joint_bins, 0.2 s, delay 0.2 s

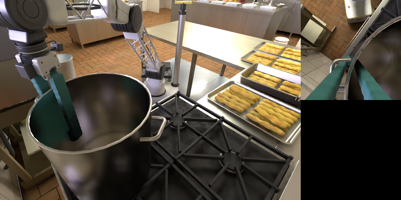R joints 15 38 44 -2 99 1, 993 -267 122, -1 -3 -100, 28 96 -3, 5. Torso joints 153. Camera 1361 62 589, -78 -7 -63, -8 100 -1

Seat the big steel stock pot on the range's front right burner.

128 129 127 127 129 128 28 128
